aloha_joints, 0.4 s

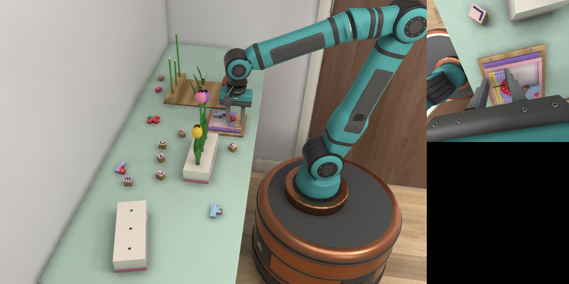R joints -31 -22 131 0 71 103, 366 181 45, -1 0 -100, 95 30 -1, 38. Base. Camera -112 1329 949, 34 -70 -63, -90 -45 0
[-0.534, -0.377, 2.289, 0.000, 1.234, 1.798, 0.34, 0.000, 0.000, 0.000]

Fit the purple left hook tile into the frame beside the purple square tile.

[-0.541, -0.384, 2.121, 0.000, 1.402, 1.810, 0.47, 0.000, 0.000, 0.000]
